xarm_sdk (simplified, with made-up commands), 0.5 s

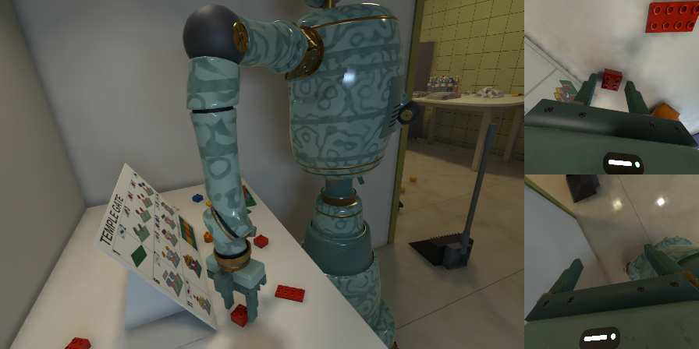R 26 -335 732, -34 -30 -89, -62 78 -3, 110. L 2 584 790, 0 0 -100, -100 -1 0, 50. Base. Camera -290 874 1240, 55 -75 -37, -83 -56 -8
right.set_servo_cartesian([26.2, -334.5, 732.3, -178.0, -26.8, -142.3])
right.set_gripper_position(850)
left.set_servo_cartesian([2.0, 584.4, 790.3, -179.9, 0.2, -89.2])
left.set_gripper_position(389)
base.move(0.0, 0.0, 0.0)

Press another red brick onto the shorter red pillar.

right.set_servo_cartesian([26.1, -334.6, 732.3, -178.0, -26.8, -142.3])
left.set_servo_cartesian([2.8, 583.8, 778.6, -180.0, 0.2, -89.2])
